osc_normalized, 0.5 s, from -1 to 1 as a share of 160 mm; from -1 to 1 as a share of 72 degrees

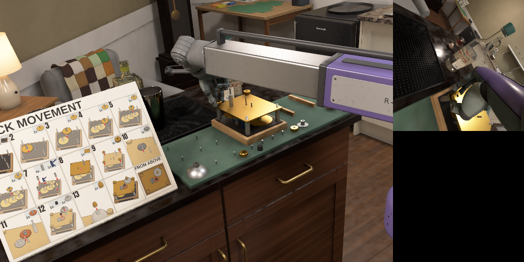R 747 375 101, -13 -16 -98, 78 -62 0, 21, tips 14 29 122, 25 65 123, 7 65 123, -8 29 70, -17 30 61. Base. Camera -411 626 599, 88 -13 -45, -21 -97 -12

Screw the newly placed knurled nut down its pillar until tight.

[0.000, 0.000, 0.000, -0.001, 0.001, 0.236, 0.38, 0.000, -0.025, 0.001, 0.000, 0.021, 0.001, -0.001, 0.027, -0.005, 0.000, 0.008, 0.021, -0.008, 0.012, 0.032, 0.000, 0.000, 0.000]
